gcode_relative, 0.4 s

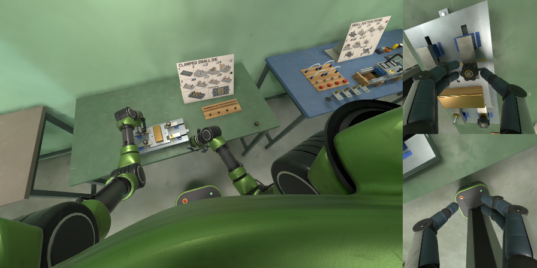R 388 -70 111, 0 0 -100, -26 -97 0, 41, tips 0 -30 146, 12 28 146, -12 29 147. L 623 248 93, -14 3 -99, 95 -28 -14, 38, tips 0 28 145, 12 -27 147, -12 -27 147. Base. Camera 93 -15 957, 42 -11 -90, -25 -97 0

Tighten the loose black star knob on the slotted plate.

T1 G91 G1 X0.0 Y0.0 Z0.0 A0.0 B0.0 C0.0 S41.2
T2 G91 G1 X0.2 Y1.4 Z-0.5 A0.0 B0.0 C6.4 S25.4
T2 M100 (thumb) 0.0 -6.5 0.0
T2 M100 (index) 0.0 8.4 0.0
T2 M100 (middle) 0.0 7.9 -0.6
